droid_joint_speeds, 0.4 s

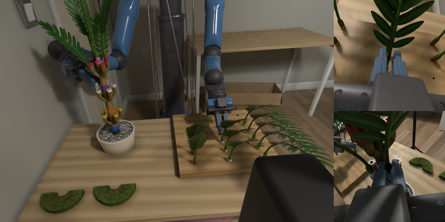R joints 37 24 97 69 -93 -57, 608 -358 988, 68 65 -33, 69 -72 0, 10. L joints -16 19 79 -15 -45 17, 716 78 792, 81 -4 -58, -6 -100 -1, 13. Torso joints 578. Base. Camera 1266 -165 1264, -84 6 -55, 11 99 -6

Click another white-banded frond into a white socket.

[0.00, 0.00, 0.00, 0.00, 0.00, 0.00, 0.76, 0.00, 0.00, 0.00, 0.00, 0.01, 0.01, 1.00, 0.000, 0.000, 0.000, 0.000]
